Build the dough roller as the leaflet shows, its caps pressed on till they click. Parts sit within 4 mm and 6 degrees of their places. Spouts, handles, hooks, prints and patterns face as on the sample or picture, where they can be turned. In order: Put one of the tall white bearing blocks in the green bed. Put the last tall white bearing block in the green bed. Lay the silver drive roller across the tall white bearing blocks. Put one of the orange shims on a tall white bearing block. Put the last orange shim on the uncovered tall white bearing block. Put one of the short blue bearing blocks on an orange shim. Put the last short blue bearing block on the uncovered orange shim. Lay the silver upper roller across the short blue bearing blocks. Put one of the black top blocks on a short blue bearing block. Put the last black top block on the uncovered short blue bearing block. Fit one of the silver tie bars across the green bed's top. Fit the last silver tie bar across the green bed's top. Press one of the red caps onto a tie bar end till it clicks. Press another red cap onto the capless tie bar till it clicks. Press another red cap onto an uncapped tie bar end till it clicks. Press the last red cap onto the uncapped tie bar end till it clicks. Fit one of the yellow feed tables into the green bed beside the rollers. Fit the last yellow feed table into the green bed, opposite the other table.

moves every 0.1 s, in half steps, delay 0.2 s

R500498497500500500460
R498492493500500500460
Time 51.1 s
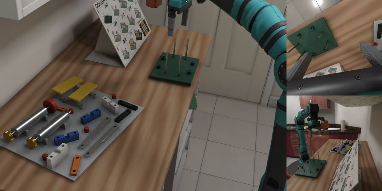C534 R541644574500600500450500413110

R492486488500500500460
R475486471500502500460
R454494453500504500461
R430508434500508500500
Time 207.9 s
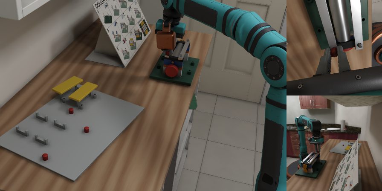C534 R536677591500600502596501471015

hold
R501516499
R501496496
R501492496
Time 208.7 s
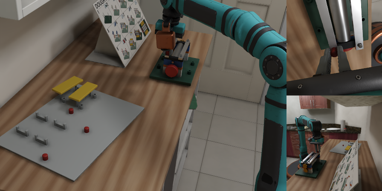C534 R536678591500600500596500471015

R503492497500500500508
R503484497
R497474494
R485460484
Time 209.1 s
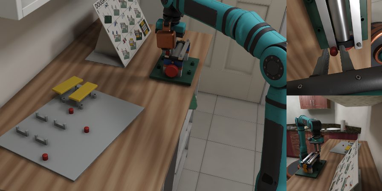C534 R536676591500600500596500471023

R466452469500502500500
R440458448500506500500
R417470427500512500500
R403486417500516500500
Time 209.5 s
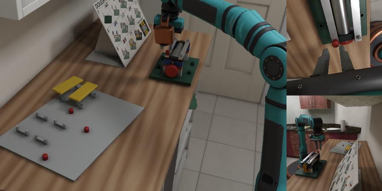C534 R533670588500600500595500470023

R397496411500516500504
R397504411499518501500
R397508411499518501500
R397512411500518503500
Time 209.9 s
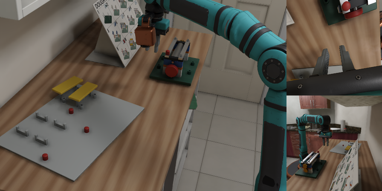C534 R514668573501600500592499461027

R397516411501518501500
R397518411499518501500
R397520411499518501500
R397522411499518501500
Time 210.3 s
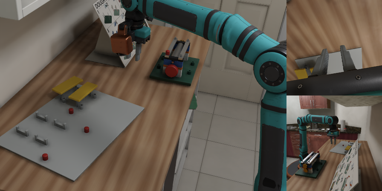C534 R499671560501600501588500452027

R397524411499518501500
R398526413499518501500
R400528414499518501500
R400530414499518501500
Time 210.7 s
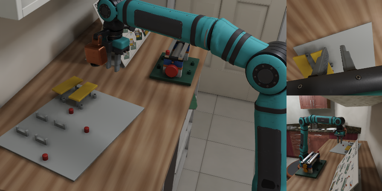C534 R481675545501600500582500443027

R400532414500518503500
R400538417500516500500
R406540419500514500500
R419540432499510501500
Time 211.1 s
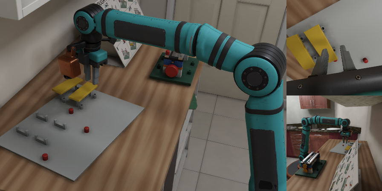C534 R463680531500600500575500434027

R440540448500506503500
R466546469
R487554485
R497550494
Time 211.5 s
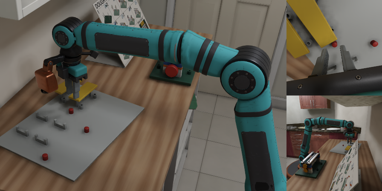C534 R449689519500600501571500430027

R501540499
R501524501
hold
hold
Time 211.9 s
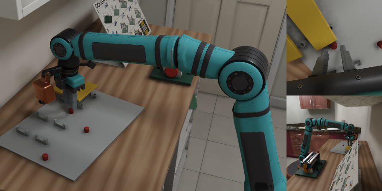C534 R448696518500600500571500430027

hold
hold
hold
R503498500
R503498503
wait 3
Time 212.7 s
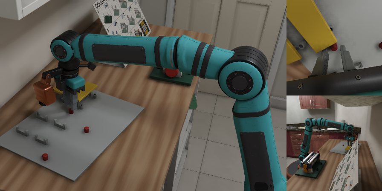C534 R448698519500600500571500430027

hold
R501506499
R501516499
R501524499
R503524500
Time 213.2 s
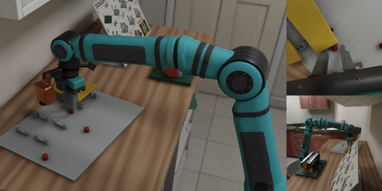C534 R448698519500600500571500430027

R503518500
R503512500
R500508500
R501504499500502500473
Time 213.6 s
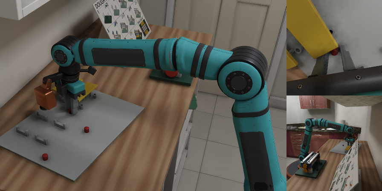C534 R448702519500600500571500430027

hold
R503498500
hold
hold
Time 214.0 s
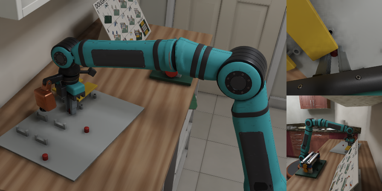C534 R448704519500600500571500429015

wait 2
R503486500
R503474500
R503448500
R503428500
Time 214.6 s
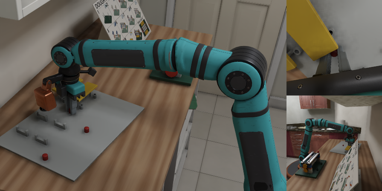C534 R448703519500600500571500429015

R513416506
R528416517
R557426538
R583436554
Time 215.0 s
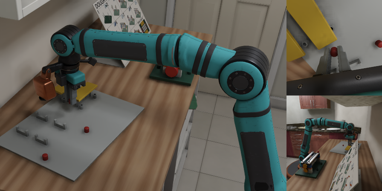C534 R450690520500600500571500429015

R602446569
R611454574
R613464575
R614468577
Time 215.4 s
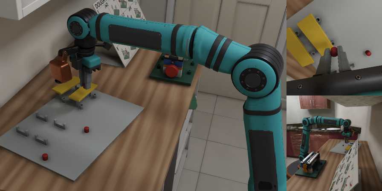C534 R465680530499600500571500429015

R615472575501502499500
R617474577
R617478577
R617480577500502500500
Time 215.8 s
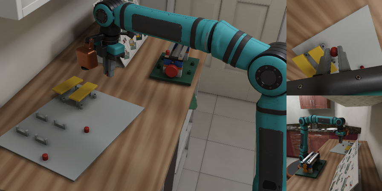C534 R485675543500600500570500429015

R617484577
R617484577
R615486578501502499500
R615488578
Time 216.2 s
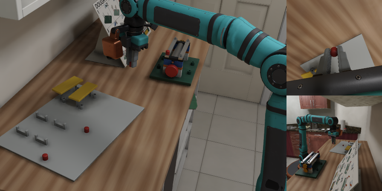C534 R502672555499600500570500428015

R617488577
R617490577
R615494575501502499500
R614498577
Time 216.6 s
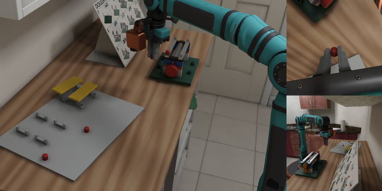C534 R525670570499600500569501428015

R610502573
R599506566
R574510549
R548514530
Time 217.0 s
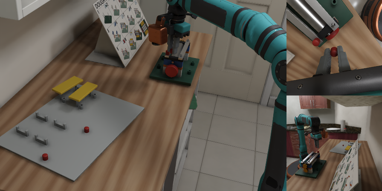C534 R544671583499600500568501427015

R523510513
hold
hold
R501498499
